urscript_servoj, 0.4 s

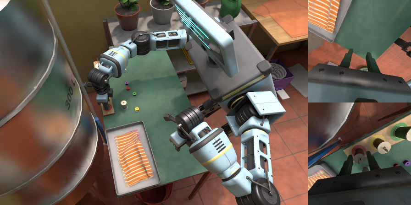R joints 126 11 -87 56 -91 94 -121, 654 -95 49, 0 -1 -100, -25 -97 1, 41. L joints 140 63 -79 129 112 -105 0, 380 272 164, 0 0 -100, -93 -36 0, 40. Torso joints 294. Base. Camera 588 579 983, -15 -54 -82, -96 27 0
servoj([2.1964, 0.1966, -1.5240, 0.9752, -1.5835, 1.6366, -2.1116]) # right
rq_move(160) # right
servoj([2.4475, 1.1049, -1.3748, 2.2469, 1.9595, -1.8340, 0.0066]) # left
rq_move(162) # left
set_torso([0.294])
set_base([0.000, 0.000, 0.0000])

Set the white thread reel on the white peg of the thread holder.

servoj([2.2408, 0.1889, -1.5063, 0.9570, -1.5638, 1.6825, -2.1198]) # right
set_base([0.000, 0.000, 0.0001])
